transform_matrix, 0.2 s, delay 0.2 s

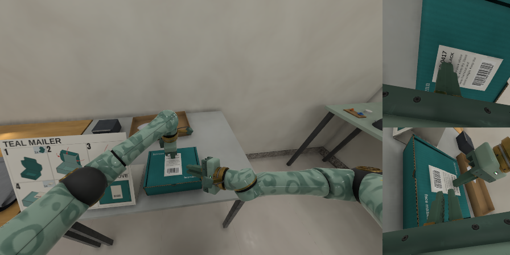R 441 -71 888, 63 65 -41, 59 -5 81, 9. L 553 -11 848, 1 0 -100, -100 9 -1, 0. Base. Head -12 40. Camera 168 -18 1337, 75 -16 -64, -21 -98 0
right matrix: -0.507 0.586 0.632 0.441 0.754 -0.054 0.655 -0.071 0.418 0.808 -0.415 0.888; gripper: 0.009
left matrix: -0.089 -0.996 0.006 0.553 -0.996 0.089 0.000 -0.011 0.000 -0.006 -1.000 0.848; gripper: 0.000
base: 0.000 0.000 0.000
head: -0.209 0.698

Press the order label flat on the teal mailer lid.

right matrix: -0.509 0.586 0.631 0.437 0.752 -0.054 0.657 -0.138 0.419 0.809 -0.413 0.918
left matrix: -0.088 -0.996 0.004 0.519 -0.996 0.088 -0.001 -0.008 0.000 -0.004 -1.000 0.854
